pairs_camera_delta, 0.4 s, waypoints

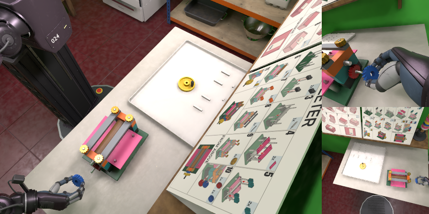R -269 240 710, 39 -34 86, 85 48 -20, 29, tips 12 18 104, 19 60 105, 4 59 105, -9 35 47, -18 35 43. Base. Camera 802, -4 -48 -88

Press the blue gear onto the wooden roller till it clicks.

position x=+6 y=-4 z=-5 rotation rx=+17.0 ry=+8.0 rz=-1.5 grip=-15 thumb thumb_x=+5 thumb_y=+39 thumb_z=-17 index index_x=-2 index_y=-23 index_z=-8 middle middle_x=+1 middle_y=-19 middle_z=-8 ring ring_x=+0 ring_y=+0 ring_z=+0 little little_x=+1 little_y=-1 little_z=+1 | base forward=+0 left=+0 turn_left=+0.0
